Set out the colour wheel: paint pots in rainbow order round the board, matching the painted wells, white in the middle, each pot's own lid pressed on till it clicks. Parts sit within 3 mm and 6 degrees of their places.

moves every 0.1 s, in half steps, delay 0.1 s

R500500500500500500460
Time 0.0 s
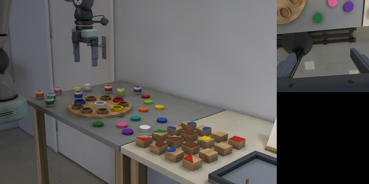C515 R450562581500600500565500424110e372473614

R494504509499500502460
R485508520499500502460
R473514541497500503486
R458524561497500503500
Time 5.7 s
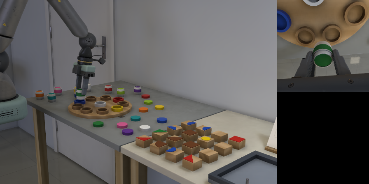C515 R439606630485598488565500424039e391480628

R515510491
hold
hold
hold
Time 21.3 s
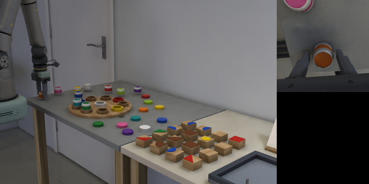C515 R377624690500600500566500424039e368481658

hold
R500496500
R500478500
R503454499500500500490
R508430497
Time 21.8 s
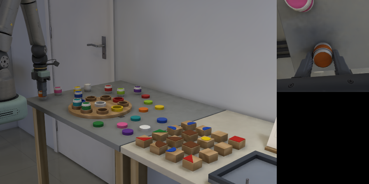C515 R377621690500600500565500424039e366478653

R517420494
R545436484
R575460474
R595482467
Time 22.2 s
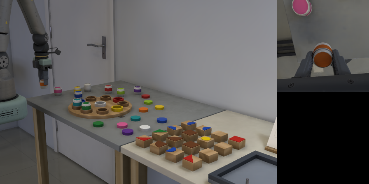C515 R382607688500600500566500424039e362474641

R601496463
R601500463
R601500463
R603500464
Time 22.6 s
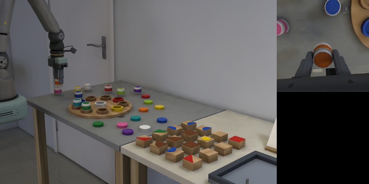C515 R407605679500600500566500424039e371475638

R603500464
R603500464
R601500463
R601500463
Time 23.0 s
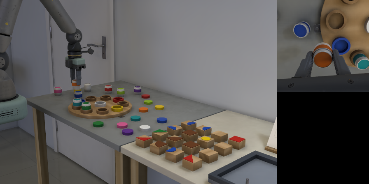C515 R430605671500600500566500425039e382478639

R601500463
R600500465
R600500465
R603500464
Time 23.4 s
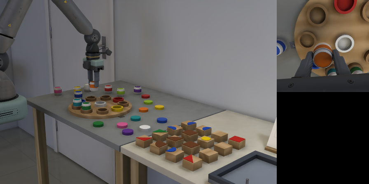C515 R452605663500600500566500424039e394484638

R603502464
R597506464
R589512467
R565518477
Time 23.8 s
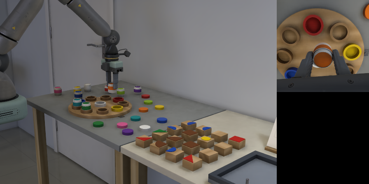C515 R474606655500600500566500424039e408492637

R540520486
R517510494
hold
R500500500
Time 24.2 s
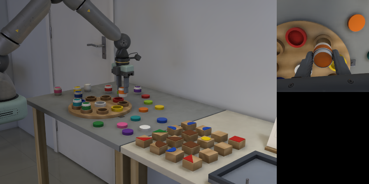C515 R482609652500600500566500424039e412495636

hold
R500504500
R500524500
R500544500
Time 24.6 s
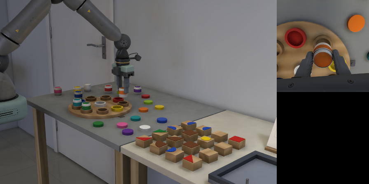C515 R482611652500600500566500424039e413497637

R500544500
R498532499
R500524500
R500520500
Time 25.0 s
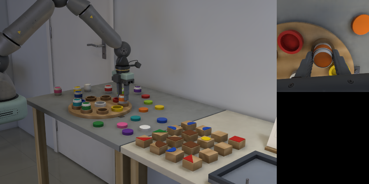C515 R482619652500600500565500424039e417500637

R500512500
hold
hold
R499502502500500500519
hold
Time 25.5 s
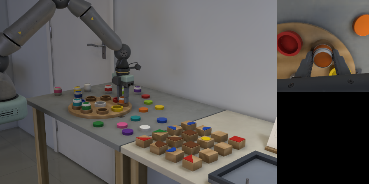C515 R482620652500600500565500424039e417501638

hold
hold
R500490500
R500470500
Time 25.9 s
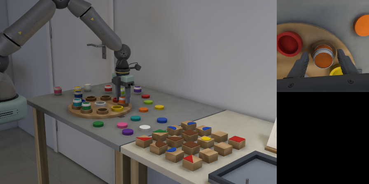C515 R482620652500600500565500424058e417500638

R503456508
R507450525
R515462549
R522482578
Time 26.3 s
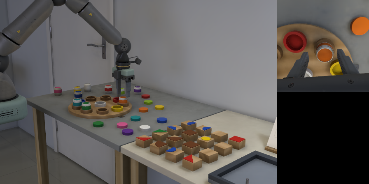C515 R483611656500600500565500424058e414498639

R528498596
R528500602
R528500602
R529502604
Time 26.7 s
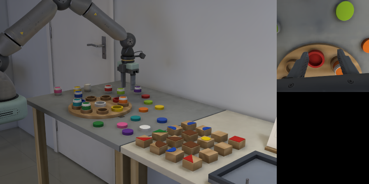C515 R489610677500600500565500424058e417507650

R530502603
R530500603
R529504600
R528512596
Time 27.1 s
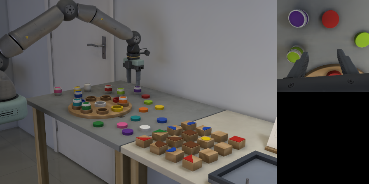C515 R496610700500600500565500424058e422522661

R522518578
R516522552
R508516529
R504508510
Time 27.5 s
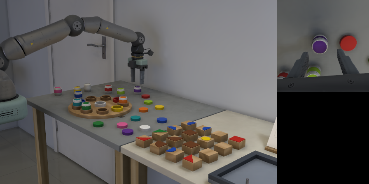C515 R500614715500600500565500424058e425537668

hold
hold
hold
R499518502
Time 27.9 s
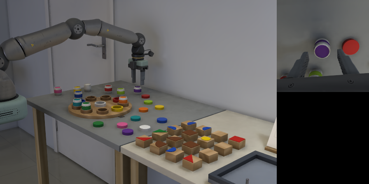C515 R500614716500600500565500424058e425537668

R497538503
R497548501
R498542499
R500524500
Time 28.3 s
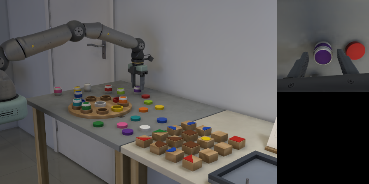C515 R500623716500600500565500424058e426541669

hold
R500500500
R500500500500500500474
hold
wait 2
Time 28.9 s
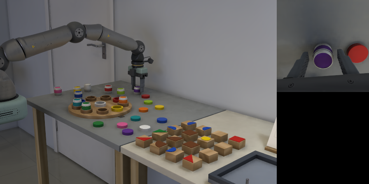C515 R500624716500600500565500424058e426541669

hold
hold
hold
hold
R500496500
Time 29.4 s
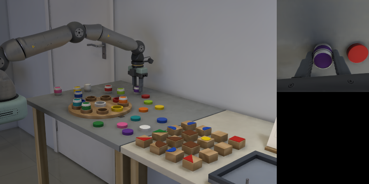C515 R500624716500600500565500424039e426541669

R500478500500500500490
R500456500
R495434496
R487422490
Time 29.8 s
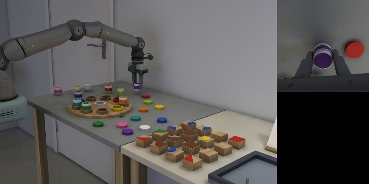C515 R499616716500600500565500424039e425536668

R465432475
R441454459
R424476448
R416492442
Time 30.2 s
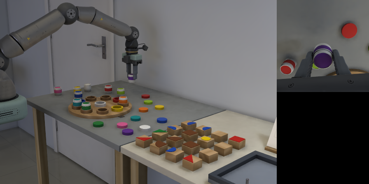C515 R488605707501600501565500424039e416514662

R414500439
R413500439
R413500439
R412500441
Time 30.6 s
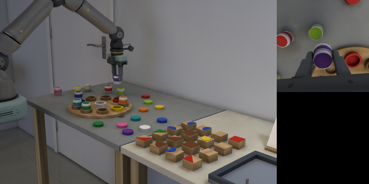C515 R469605694501600501565500424039e404496654

R414500441
R416502440
R420506442
R426512448
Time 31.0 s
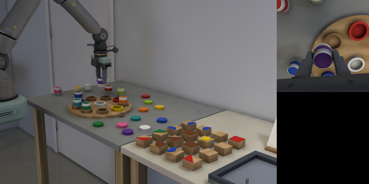C515 R450605681501600501565500424039e393485647

R444518462
R466518478
R485512490
hold
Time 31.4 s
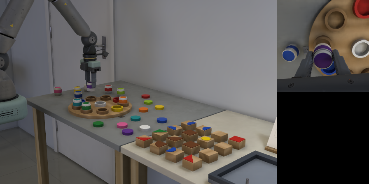C515 R441609675500600500565500424039e389483644

hold
hold
R500522500
R500546500
R502546501
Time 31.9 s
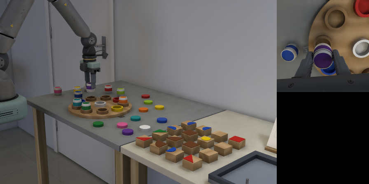C515 R441612675500600500565500424039e392485646

R500532500
R500524500
R500520500
R500512500
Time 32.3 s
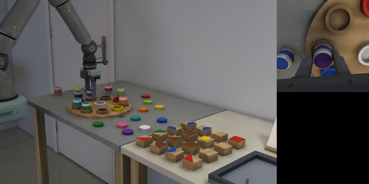C515 R442620675500600500566500424039e396488648

hold
hold
hold
R500500500500500500519
hold
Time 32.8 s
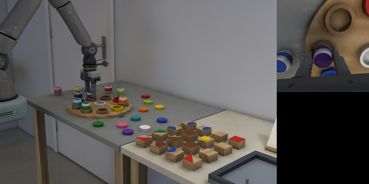C515 R442621675500600500565500424039e396488649

hold
hold
R500488500
R500466500
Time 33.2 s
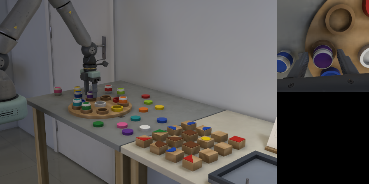C515 R442620675500600500565500424058e396488648

R490452509
R471452525
R448468544
R428492559
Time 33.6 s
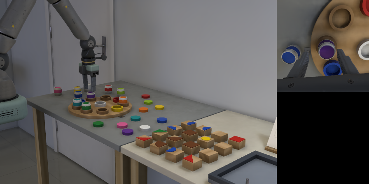C515 R437611679500600500565500424058e387483647

R431514558
R450524544
R473520524
R490510509
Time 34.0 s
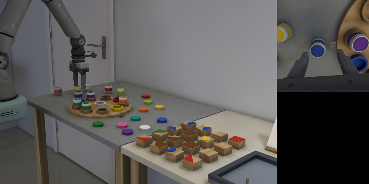C515 R424614690500600500566500424058e384484653

hold
R500500500
hold
R500510500
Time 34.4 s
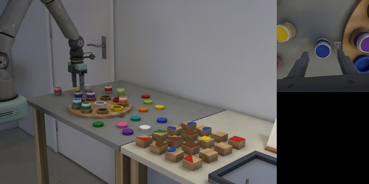C515 R424614690500600500565500424058e384484653

R500528500
R498542499
R498546499
R500534500
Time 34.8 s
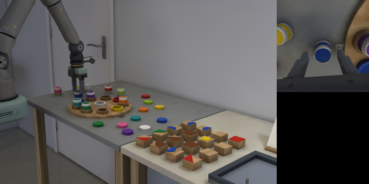C515 R423622690500600500565500424058e388488657

R500516500
hold
hold
R500498500500500500474
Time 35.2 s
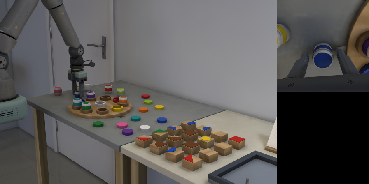C515 R423624690500600500565500424058e389489658

hold
R500500500
hold
R500488500
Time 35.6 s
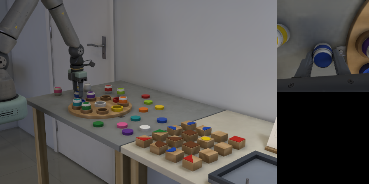C515 R423624690500600500565500424039e389488658

R500464500
R502436494500500500490
R504416484
R509424461
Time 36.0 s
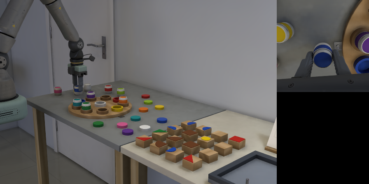C515 R424611689500600500566500424039e382482650

R515452426
R521482405
R522500397
R518512412
